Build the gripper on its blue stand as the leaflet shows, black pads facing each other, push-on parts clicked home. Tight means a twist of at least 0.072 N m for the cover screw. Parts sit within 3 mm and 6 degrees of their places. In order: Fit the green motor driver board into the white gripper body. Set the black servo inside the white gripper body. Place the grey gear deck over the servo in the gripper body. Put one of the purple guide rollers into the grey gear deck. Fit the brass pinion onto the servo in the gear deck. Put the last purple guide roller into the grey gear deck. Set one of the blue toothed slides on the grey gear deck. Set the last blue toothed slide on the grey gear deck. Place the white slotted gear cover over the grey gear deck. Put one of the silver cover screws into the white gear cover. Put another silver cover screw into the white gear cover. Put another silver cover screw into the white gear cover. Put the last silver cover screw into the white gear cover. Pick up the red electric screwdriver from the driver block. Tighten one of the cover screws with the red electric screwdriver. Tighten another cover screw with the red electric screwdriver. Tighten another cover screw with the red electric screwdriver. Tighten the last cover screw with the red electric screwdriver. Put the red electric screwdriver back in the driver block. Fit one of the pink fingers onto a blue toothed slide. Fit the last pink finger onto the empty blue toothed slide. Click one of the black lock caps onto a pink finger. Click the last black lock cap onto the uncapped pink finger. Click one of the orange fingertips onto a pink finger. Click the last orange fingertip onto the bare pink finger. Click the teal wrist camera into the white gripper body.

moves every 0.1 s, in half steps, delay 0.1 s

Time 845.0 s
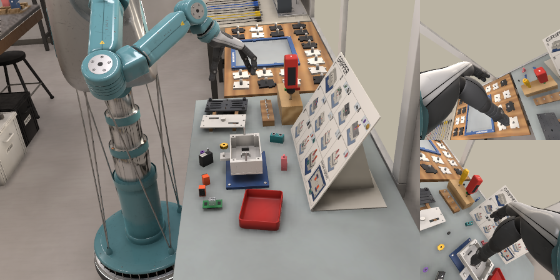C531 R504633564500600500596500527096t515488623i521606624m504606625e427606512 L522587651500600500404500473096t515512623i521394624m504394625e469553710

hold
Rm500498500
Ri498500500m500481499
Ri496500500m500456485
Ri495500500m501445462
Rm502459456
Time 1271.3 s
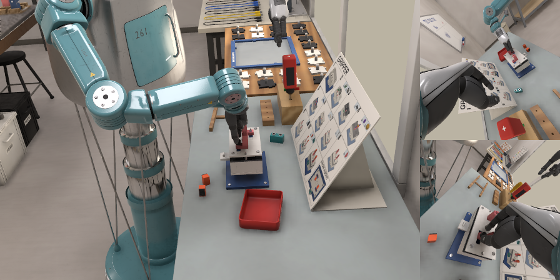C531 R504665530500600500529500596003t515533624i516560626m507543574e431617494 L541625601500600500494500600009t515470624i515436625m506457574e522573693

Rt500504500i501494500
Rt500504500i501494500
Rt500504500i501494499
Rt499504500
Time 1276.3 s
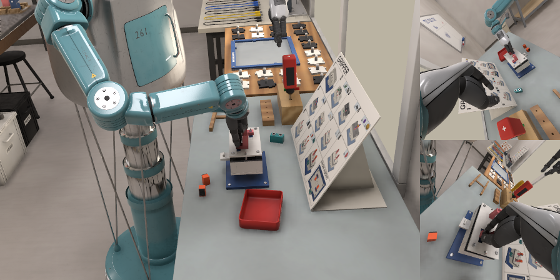C531 R505669530500600500529500596002t515534624i516559626m507544570e431619495 L541625601500600500494500600009t515470624i515436625m506457574e522573693

hold
R500498500
hold
R500496500
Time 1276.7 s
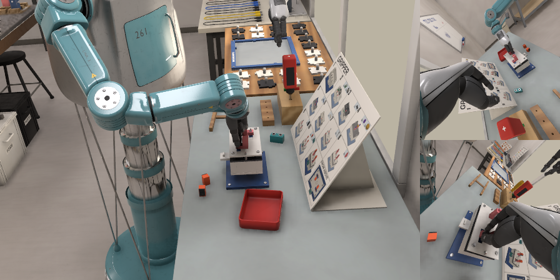C531 R505669530500600500529500596002t515534624i516559626m507544569e431619495 L541625601500600500494500600009t515470624i515436625m506457574e522573694

R500494500
hold
hold
Rt501505499i500495498m500500499
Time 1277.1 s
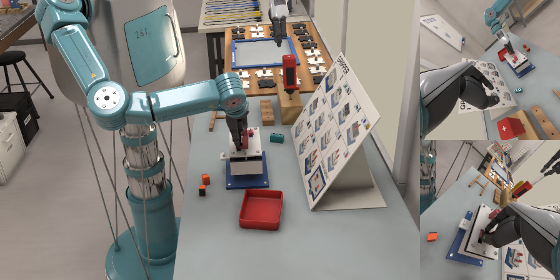C531 R504668530500600500529500596002t515534624i516559626m507544569e431618495 L541625601500600500494500600009t515470624i515436625m506457574e522573694

Ri500494498m500500498
Rt501506499i501493498m500500497
Rt501508498i501493497m500500497
Rm500500497
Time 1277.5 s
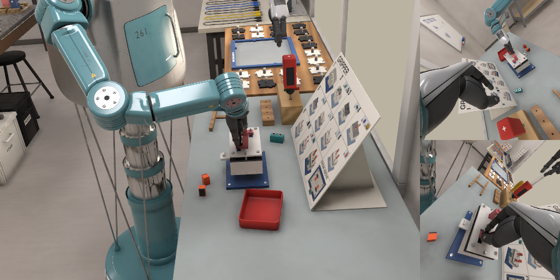C531 R505668530500600500529500596002t515534624i516558625m507544566e431618495 L541625601500600500494500600009t515470624i515436625m506457574e522573694

R500500500t501507498i501494498
Rt500502500i500498500m500500501
Rt500499500i500500501
Rt500498500i500501500
Rt500498500i500502500
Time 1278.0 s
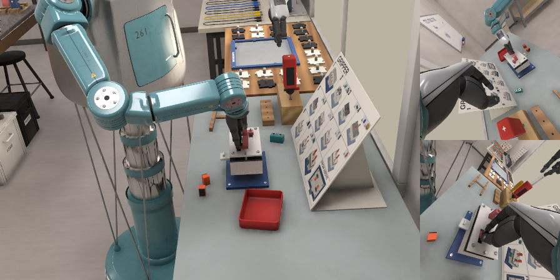C531 R505668530500600500529500596004t515533625i516559626m507544566e431618495 L541625601500600500494500600009t515470624i515436625m506457574e522573693

Rt500498500
Rt500497500i499504500
Rm500499503
Rt500499500m500498504
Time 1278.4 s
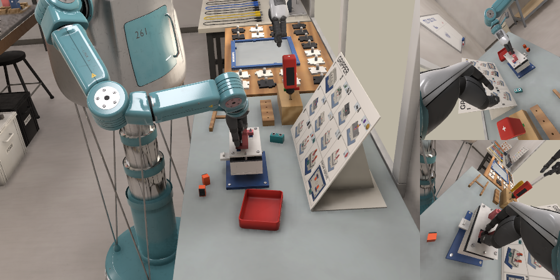C531 R505668530500600500529500596008t515530625i515562626m507544566e431618495 L541625601500600500494500600009t515470624i515436625m506457574e522573693

Ri500501500m500499504
Rm500499503
hold
Rm499500502
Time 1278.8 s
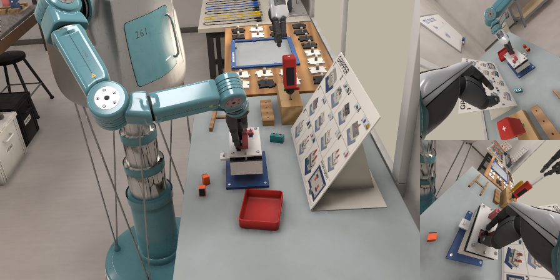C531 R505668530500600500529500596008t515530625i515564626m506542572e431618495 L541625601500600500494500600009t515470624i515436625m506457574e522573693

Rm499500502
hold
R500498500m500501502 L502500501t500504500i500497500
R500480500500502500500 L515504514500498500500i500496500
R500456500500506500500t500499500i500501500 L531510532500496500500
R498430499498516501500t500494500i500506500 L550522545502494501500
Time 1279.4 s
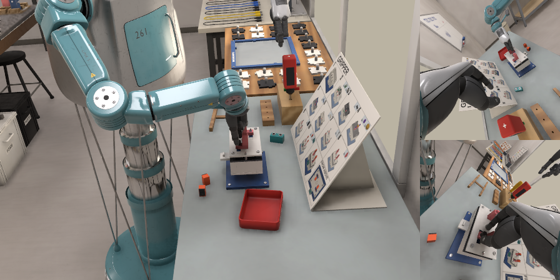C531 R504664530500600500531500595009t515529625i515564626m506543574e431617493 L545626604500600500493500600014t515473624i515432625m506457574e521573695

R493414496499526502500 L562538552502492501500
R483418491501530502500 L568554557502490501500
R470432484501528502500 L566562559502488499500
R455458476500526500500 L562570560502488499500e499506502
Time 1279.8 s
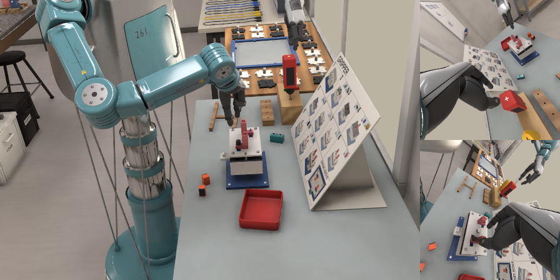C531 R501647528499600499549501587017t515524625i515570626m506543574e425613487 L559637616498600502486498599015t515474624i515432625m506457574e519576697

R443484470500526500500 L556574560502486499500
R429516461501530502500 L552576559500486500500
R421536455501534502500 L546580561500486500500
R419550454500536500500 L544582560501484498500
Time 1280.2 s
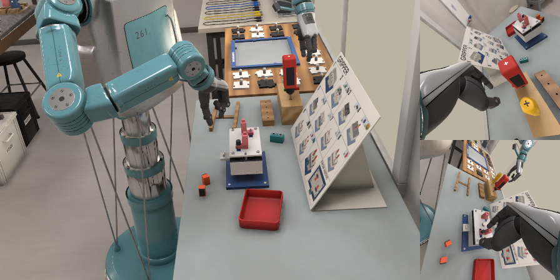C531 R486648521498600499568502574018t515524625i515570626m506543574e406612481 L570653628497600502476498597015t515474624i515432625m506457574e520579696

R421554453500536500500 L540584561501484498500
R425554452500534500500 L536586562499484498500
R428548455499532498500 L531586561499484498500
R436536461501528498500 L526584557499484496500
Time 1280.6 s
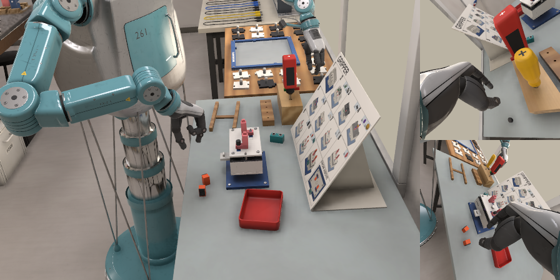C531 R470659511499600500584501554018t515524625i515570626m506543574e382606480 L578672641498600501464498593015t515474624i515432625m506457574e521586694

R446526466502524499500 L522582552499484496500
R458516473500518500500 L517574541499484496500
R469506480500514500500 L511564530499488498500
R482500489500508500500 L505550517499492498500e493544485
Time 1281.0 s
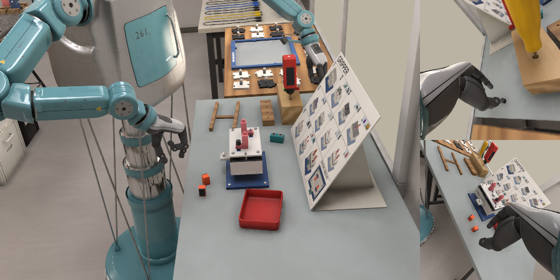C531 R461663506500600500591500542018t515524625i515570626m506543574e372599479 L582686650500600500455500589015t515474624i515432625m506457574e521593691

R493500496 L502538506e493538485
L500522500e495522491
L499508498
hold
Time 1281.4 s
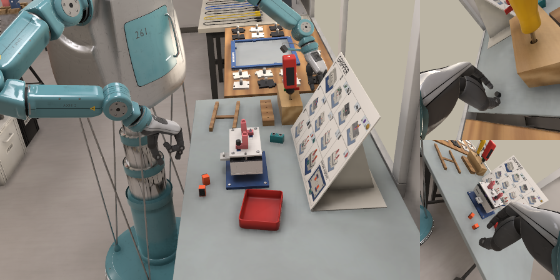C531 R459663505500600500592500540018t515524625i515570626m506543574e370596479 L582693651500600500453500588015t515474624i515432625m506457574e520601688

hold
L500512500
L500524500
L498524501e496526489
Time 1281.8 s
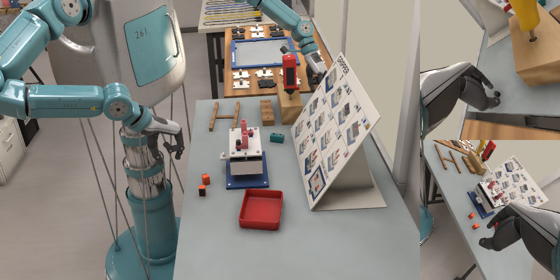C531 R459663505500600500592500540018t515524625i515570626m506543574e370596479 L582696651500600500453500588015t515474624i515432625m506457574e519603686

L500516500e493522492
hold
L501502502
L500502500
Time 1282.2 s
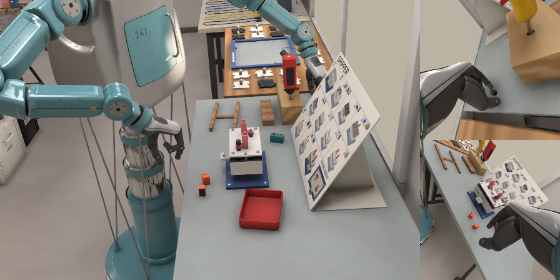C531 R459663505500600500592500540018t515524625i515570626m506543574e370596479 L582698651500600500453500588015t515474624i515432625m506457574e519606685

hold
Lt500501500
L500500500
Lt500498500i500501500
L500498500t500496500i500504500
hold
Lt500497500i500504500
Lt500497500i500504500
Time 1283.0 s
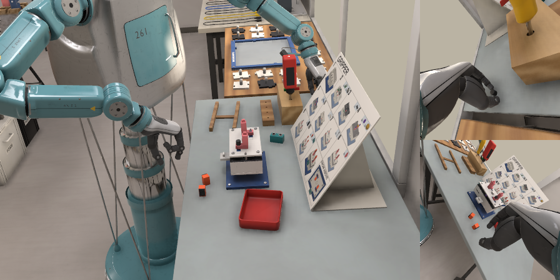C531 R459663505500600500592500540018t515524625i515570626m506543574e370596479 L582697651500600500453500588009t515470624i515436625m506457574e519606685

Lt500497500i500504500
Lt500497500i500504500
Lt500497500i500504500
Lt500497500i501504500
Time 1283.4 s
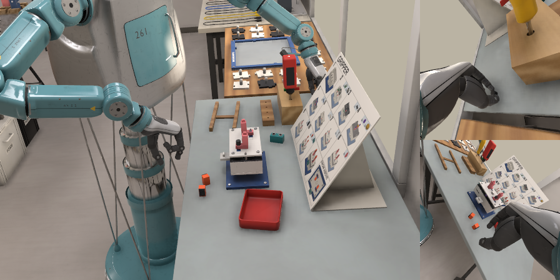C531 R459663505500600500592500540018t515524625i515570626m506543574e370596479 L582697651500600500453500588004t515467624i516440625m506457574e519606685

Lt500497500i500503500
Lt500498499i500503499m500500499
Lm500500498
Lt500496499i501504499m500500497
Lm500500497
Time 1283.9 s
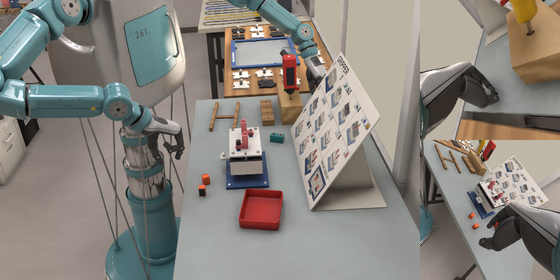C531 R459663505500600500592500540018t515524625i515570626m506543574e370596479 L582697651500600500453500588003t515467624i516442625m506457572e519606685

hold
hold
hold
L500480500
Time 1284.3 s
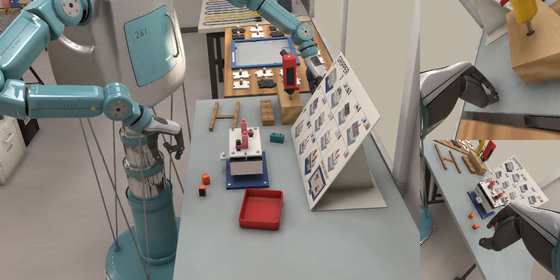C531 R459663505500600500592500540018t515524625i515570626m506543574e370596479 L582697651500600500453500588003t515466624i516441626m507457570e519606685

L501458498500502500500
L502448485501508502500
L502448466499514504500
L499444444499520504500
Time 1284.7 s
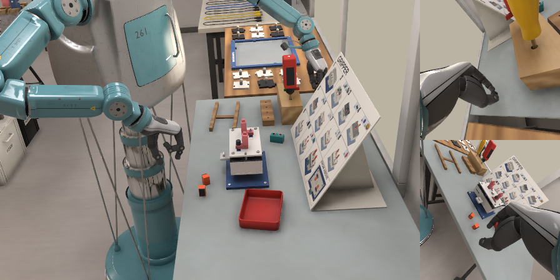C531 R459663505500600500592500540018t515524625i515570626m506543574e370596479 L582689649500600500457500590003t515466624i516441626m507457570e519601689

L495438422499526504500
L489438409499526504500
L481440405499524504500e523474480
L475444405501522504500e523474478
